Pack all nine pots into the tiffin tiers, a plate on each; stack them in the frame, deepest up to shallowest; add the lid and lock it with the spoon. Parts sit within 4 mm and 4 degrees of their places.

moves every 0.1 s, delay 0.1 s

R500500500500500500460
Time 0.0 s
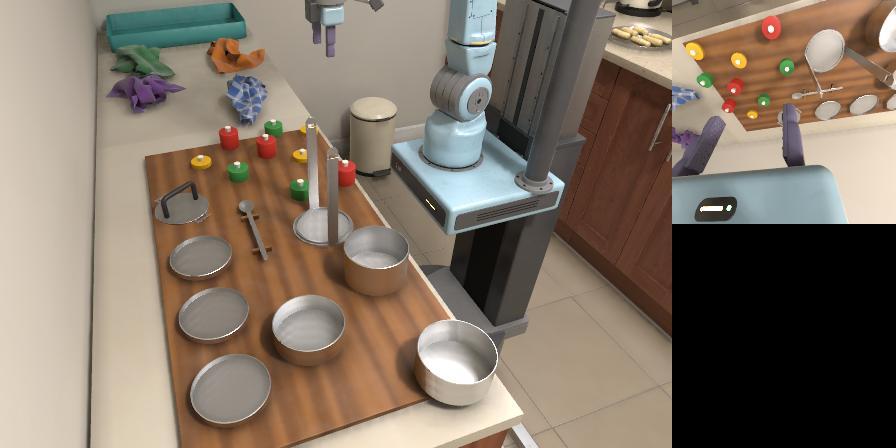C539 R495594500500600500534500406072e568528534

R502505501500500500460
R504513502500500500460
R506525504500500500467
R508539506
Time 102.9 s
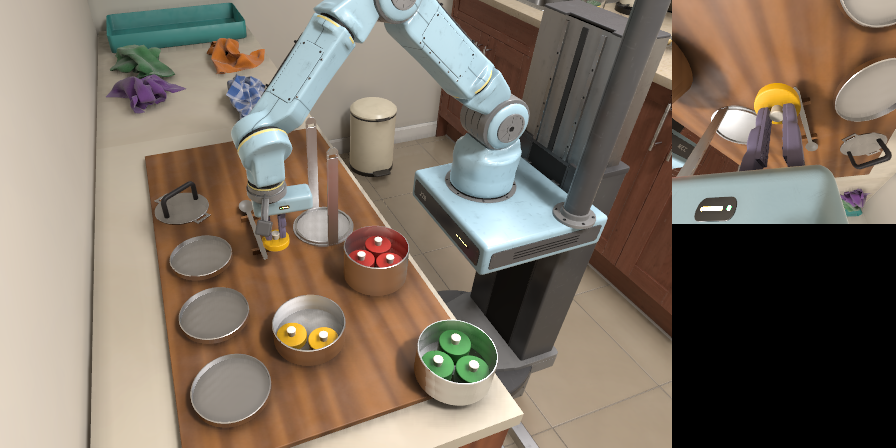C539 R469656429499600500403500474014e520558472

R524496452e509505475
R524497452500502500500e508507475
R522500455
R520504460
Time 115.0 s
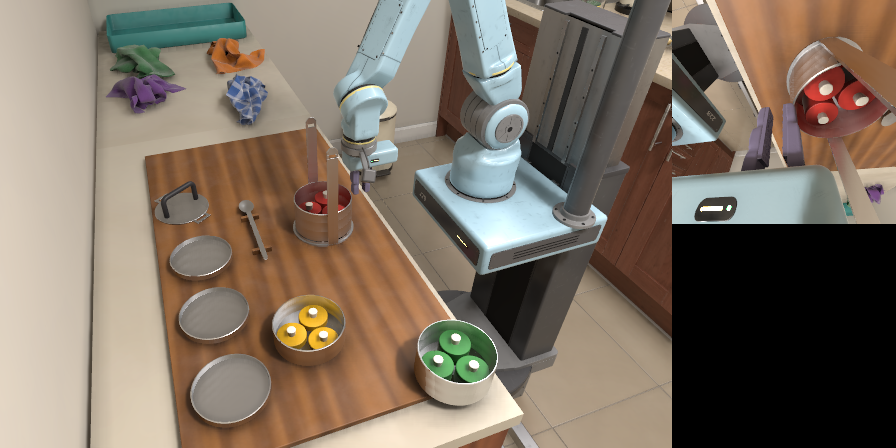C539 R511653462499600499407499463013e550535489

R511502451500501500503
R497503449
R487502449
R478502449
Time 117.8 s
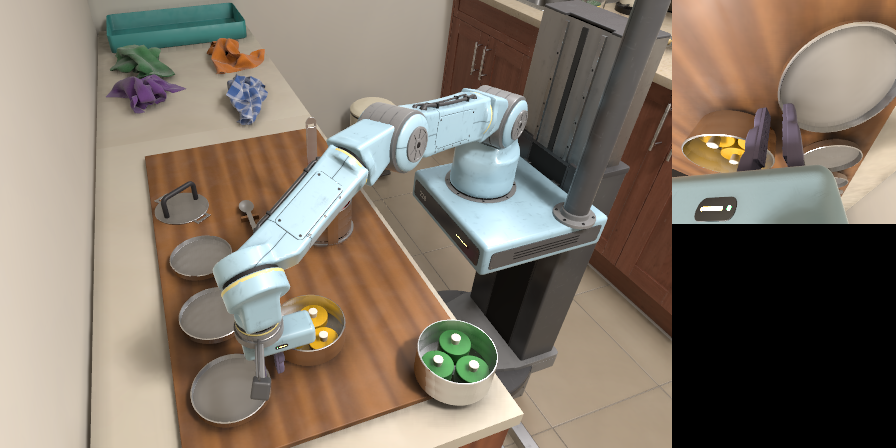C539 R471672367500600500406500466016e521602429

R501507501
hold
hold
R500500500500500500484
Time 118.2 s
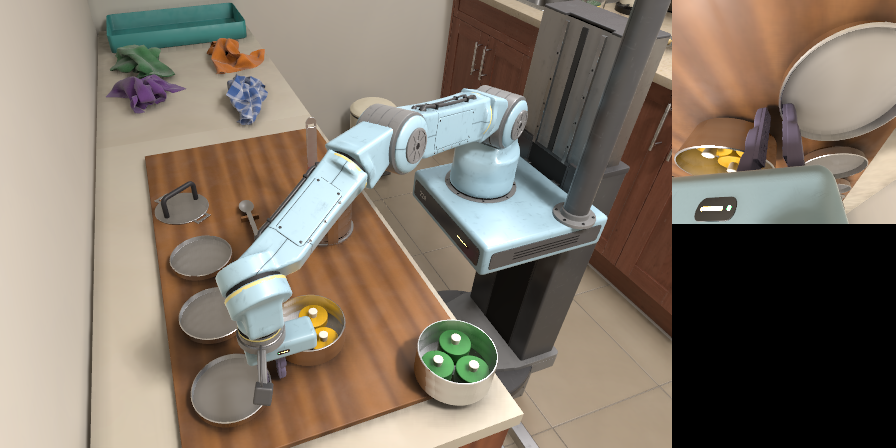C539 R471674367500600500406500466016e520603429

hold
hold
hold
hold
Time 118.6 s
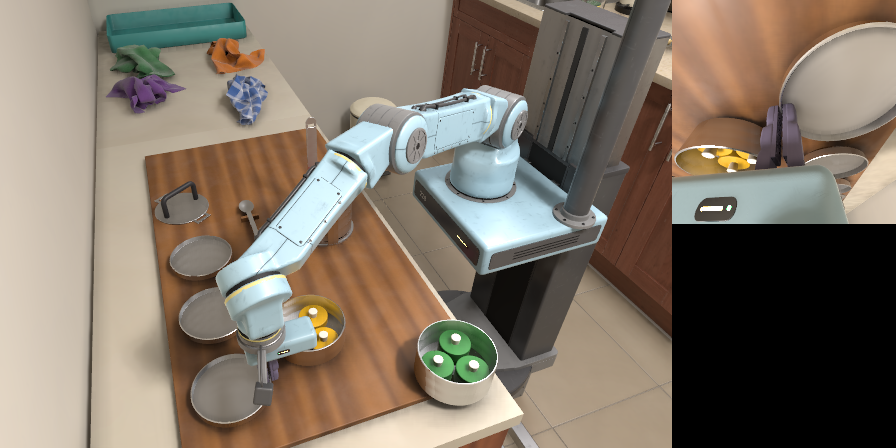C539 R471674367500600500406500466003e520603429

hold
R500490500
R500479500
R501463502
R502451504
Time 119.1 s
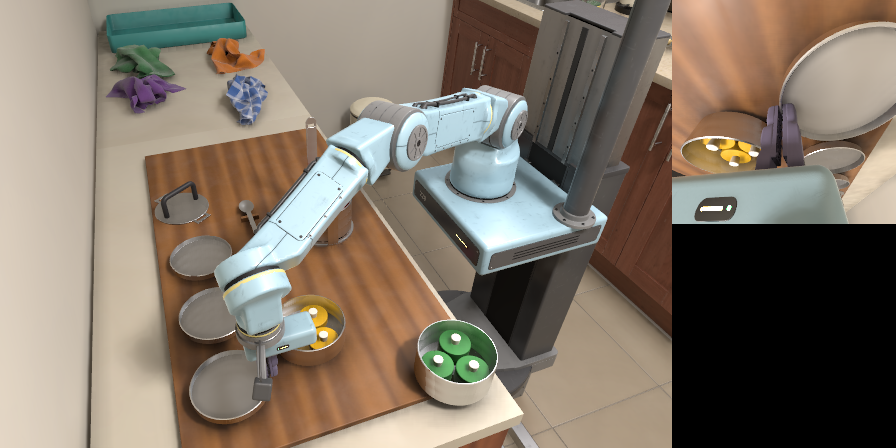C539 R471670367500600500406500466003e521601430

R504446509
R506447513
R508449521e508455522
R511453527e510451528
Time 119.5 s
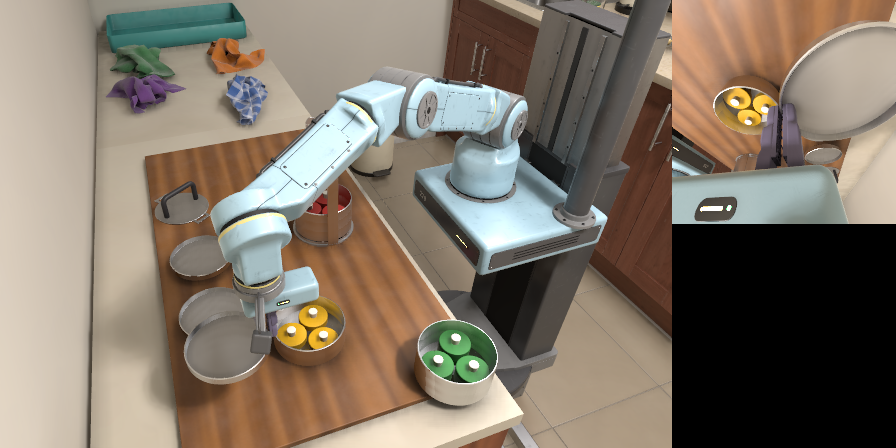C539 R473648371500600500406500466003e524587434

R515459535e515447533
R518468540
R520475545
R521479548
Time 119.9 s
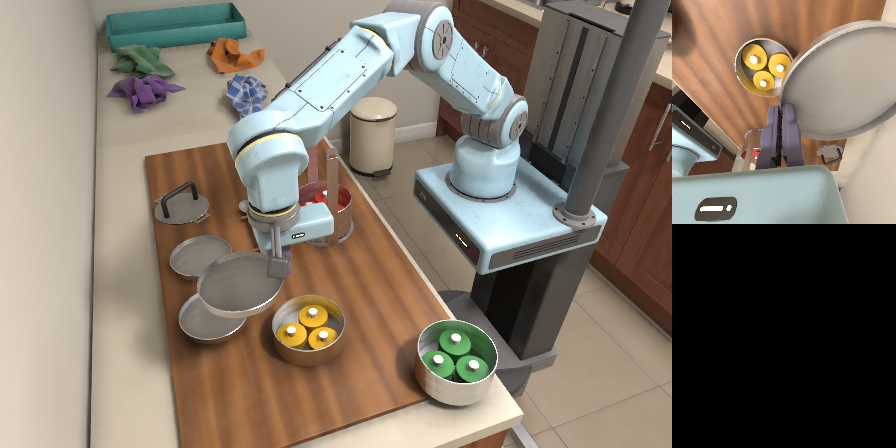C539 R478631385500600500406500466003e530565447

R521482549
R521483549
R521483549
R521482549
